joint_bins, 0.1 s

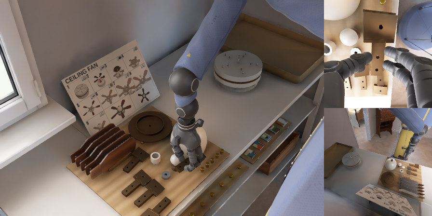R joints 99 18 -123 120 -59 -7 12, 561 -14 932, -1 1 -100, -100 7 1, 21, tips 0 -23 175, 15 21 177, -15 20 177. Torso joints 845. Base. Camera -21 677 1996, 53 -53 -66, -72 -69 -3

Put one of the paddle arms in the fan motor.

133 138 128 131 126 131 138 10 128 128 128 128 128 128 128 128 128 129 128 128 128
